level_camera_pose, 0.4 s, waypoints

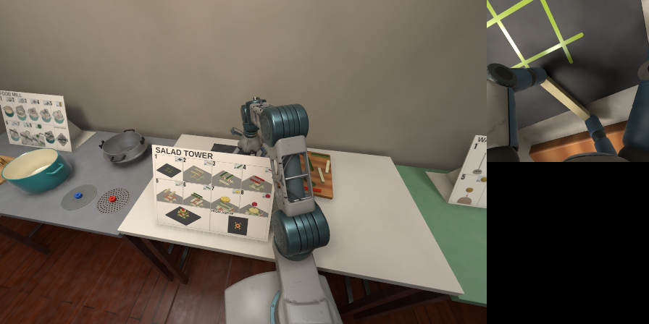R 30 641 648, 0 100 0, 99 0 16, 82, tips 0 -51 157, 123 0 139, 0 50 158, -123 0 139. Base. Camera 670, 0 71 71, 100 0 0
R508660412500600500599500516082t500500500i500500500m500500500r500500500 B500500500

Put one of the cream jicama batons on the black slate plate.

R508657412500600500599500516066t500505499i488500509m500493498r512500509
